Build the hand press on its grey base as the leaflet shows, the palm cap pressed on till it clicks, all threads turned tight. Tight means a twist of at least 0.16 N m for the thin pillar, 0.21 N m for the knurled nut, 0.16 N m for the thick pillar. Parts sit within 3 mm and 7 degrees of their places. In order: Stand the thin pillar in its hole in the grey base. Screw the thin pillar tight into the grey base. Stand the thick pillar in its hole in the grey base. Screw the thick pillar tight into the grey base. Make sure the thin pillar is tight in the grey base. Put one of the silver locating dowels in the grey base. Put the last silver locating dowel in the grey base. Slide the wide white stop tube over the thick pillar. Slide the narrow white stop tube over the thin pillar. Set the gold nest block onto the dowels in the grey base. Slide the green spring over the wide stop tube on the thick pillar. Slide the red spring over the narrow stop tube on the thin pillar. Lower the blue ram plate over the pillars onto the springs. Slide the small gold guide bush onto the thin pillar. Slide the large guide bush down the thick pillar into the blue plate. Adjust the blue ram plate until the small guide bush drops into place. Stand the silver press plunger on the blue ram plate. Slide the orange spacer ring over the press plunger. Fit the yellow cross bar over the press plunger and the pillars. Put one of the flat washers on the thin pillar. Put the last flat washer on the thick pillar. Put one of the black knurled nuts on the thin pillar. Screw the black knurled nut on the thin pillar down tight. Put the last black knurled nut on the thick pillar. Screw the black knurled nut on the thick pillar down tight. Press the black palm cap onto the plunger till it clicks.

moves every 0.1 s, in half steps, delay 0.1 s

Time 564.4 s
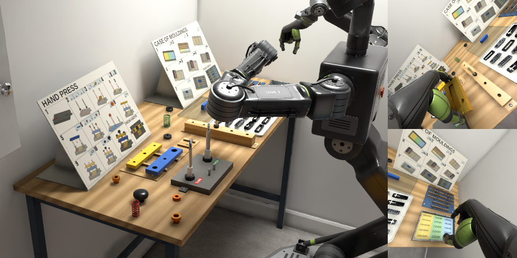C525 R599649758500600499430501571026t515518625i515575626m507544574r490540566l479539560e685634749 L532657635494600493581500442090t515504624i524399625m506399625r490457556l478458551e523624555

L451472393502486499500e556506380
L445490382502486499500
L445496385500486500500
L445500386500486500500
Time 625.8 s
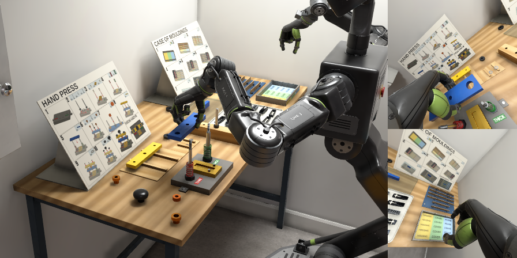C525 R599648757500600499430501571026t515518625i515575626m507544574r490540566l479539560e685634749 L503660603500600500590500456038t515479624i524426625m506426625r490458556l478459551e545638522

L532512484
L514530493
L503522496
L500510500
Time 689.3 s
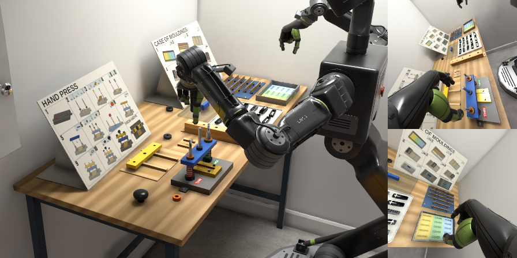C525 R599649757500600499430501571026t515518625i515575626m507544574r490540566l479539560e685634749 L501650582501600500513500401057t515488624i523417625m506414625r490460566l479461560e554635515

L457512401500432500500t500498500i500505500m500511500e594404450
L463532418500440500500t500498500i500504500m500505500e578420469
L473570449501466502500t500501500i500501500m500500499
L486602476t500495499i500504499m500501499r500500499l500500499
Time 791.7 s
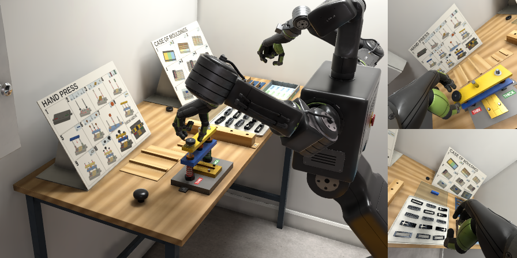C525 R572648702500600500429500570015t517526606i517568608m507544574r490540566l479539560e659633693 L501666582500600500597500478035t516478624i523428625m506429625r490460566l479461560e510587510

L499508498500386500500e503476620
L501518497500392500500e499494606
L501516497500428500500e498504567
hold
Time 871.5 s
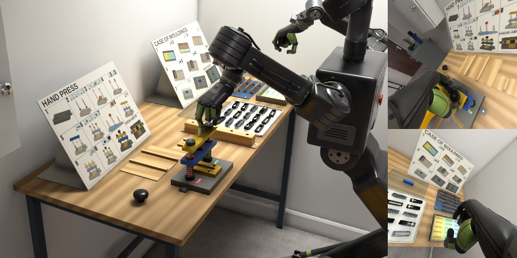C525 R591648740500600500430500571015t517526606i517568608m507544574r490540566l479539560e678632730 L514669612500600500583500556023t515473624i524435626m506434625r490459565l479461559e523590557

Li497520492r500500497l501500497
L499498498500520500500t504462482i497522491m500519491r500500497l501500497
L499498498501556502500m500518492
L500498500501582502500i496521492r500500497l500500498
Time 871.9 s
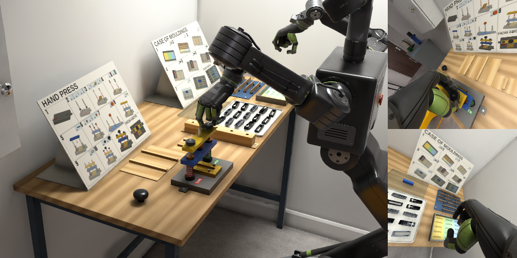C525 R591648740500600500430500571015t517526606i517568608m507544574r490540566l479539560e678632730 L515669612500600500588500547020t515471624i526436625m506435624r490460562l479461555e523590553

L502498499500590500500t506462482l500500498e511518411
L501498497500592500500
L501498497500592500500t508462482m499519491r500499497l500499498e520536393
L499498498500592500500
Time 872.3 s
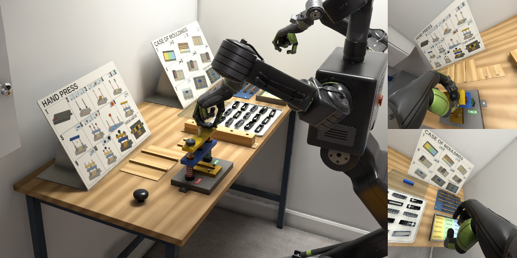C525 R591648740500600500430500571015t517526606i517568608m507544574r490540566l479539560e678633730 L515669612500600500598500482020t513471624i525436625m507435625r490460559l479461553e526596533

L500498500500590500500
L502498499501586502500
L502498499501582502500r500499499l500499499e519552442
L502498499500576500500
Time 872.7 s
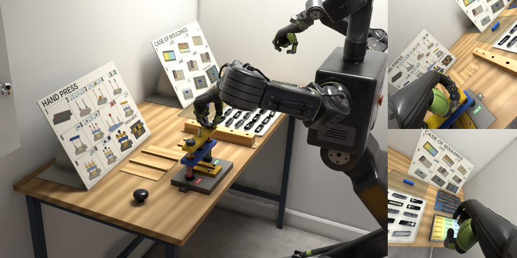C525 R591648740500600500430500571015t517526606i517568608m507544574r490540566l479539560e678632730 L515669612500600500568500426020t514471624i525436625m508435625r490459557l479460552e531607516

L500498500500572500500
L500498500500570500500t508461482r499499499l500499500
L502498499500568500500
L502498499500572500500
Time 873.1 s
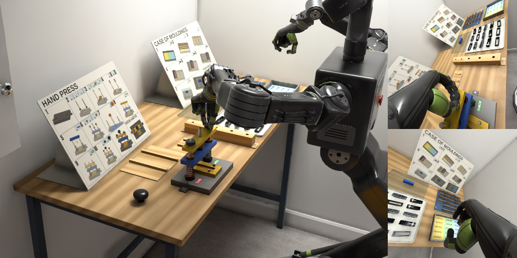C525 R591648740500600500430500571015t517526606i517568608m507544574r490540566l479539560e678632730 L515669612500600500522500402020t515471624i525436625m508435625r490458556l478458551e531612514

L502498499500578500500
L502498499500582500500
L502498499500588500500e467506547
L504498498501592502500
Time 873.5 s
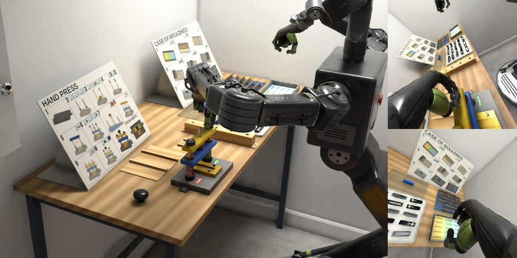C525 R591648740500600500430500571015t517526606i517568608m507544574r490540566l479539560e678632730 L514669612500600500466500406020t516471624i525436625m508435625r490458556l478458551e525615521

L504498498503590501500
L504498498500580500500e468502562
L504498498500564500500
L504498498500550500500
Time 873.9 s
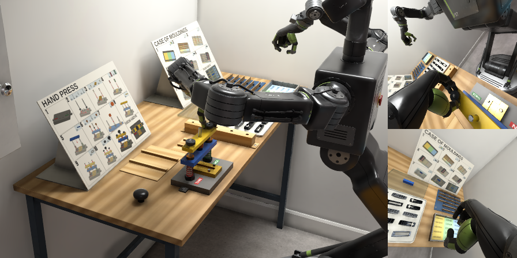C525 R591648740500600500430500571015t517526606i517568608m507544574r490540566l479539560e678632730 L514669612500600500417500444020t517471624i525436625m508435625r490458556l478458551e519616533

L504498498498546501500
L503498496498546501500e487496542
L503498496498546501500
L503498496499546503500
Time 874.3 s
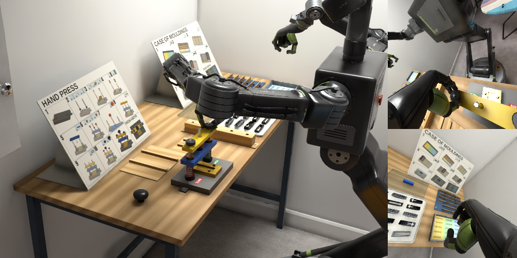C525 R591648740500600500430500571015t517526606i517568608m507544574r490540566l479539560e678632730 L514669612500600500403500475020t517471624i525436625m508436625r490458556l478458551e516616541

L503498496501546502500e491496537
L503498496500538500500
L501498497498526501500e498488523
L501498497498518501500
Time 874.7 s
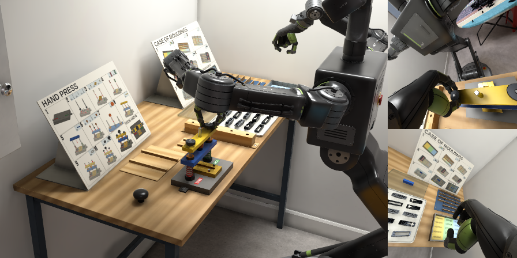C525 R591648740500600500430500571015t517526606i517568608m507544574r490540566l479539560e678632730 L514669612501600501400500505020t518472624i525436625m508436624r490458556l478458551e514615548

L502498495499516503500
L502498495501514502500t502461481m498517492r500499500
L500498496500514500500
L500498496500522500500e499492521
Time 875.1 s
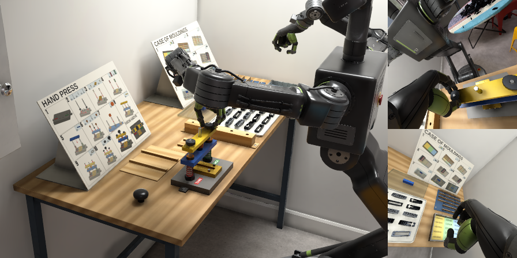C525 R591648740500600500430500571015t517526606i517568608m507544574r490540566l479539560e678632730 L514669612500600501401500516020t518472624i525436625m507436624r490457556l478458551e514615550

L501498497498534501500
L501498497498542501500
L501498497500546500500
L501498497501546502500e501486526
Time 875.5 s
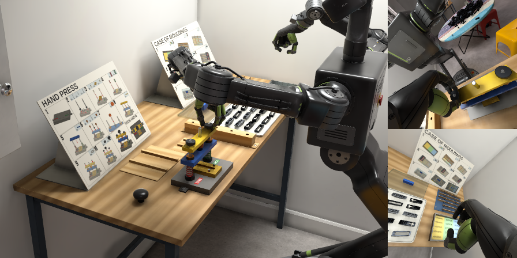C525 R591648740500600500430500571015t517526606i517568608m507544574r490540566l479539560e678633730 L514669612500600500409500541020t518471624i525436625m507436625r490457556l478458551e513614556

L501498497501546502500e504478527
L501498497500540500500e505476524
L500498496500526500500
L500498496500518500500t500461481i496522491e503486512
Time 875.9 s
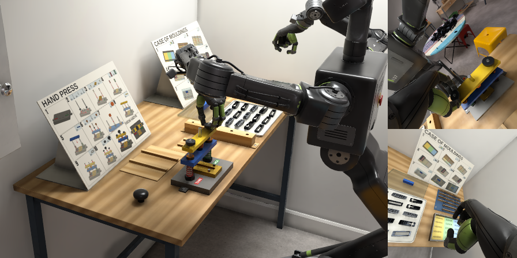C525 R591648740500600500430500571015t517526606i517568608m507544574r490540566l479539560e678632730 L514669612500600500425500566020t520471624i525435626m507436624r490457556l478458551e514610560

L500498496500516500500
L498498496500516500500
L498498496501516502500
L498498496499512503500t499462481
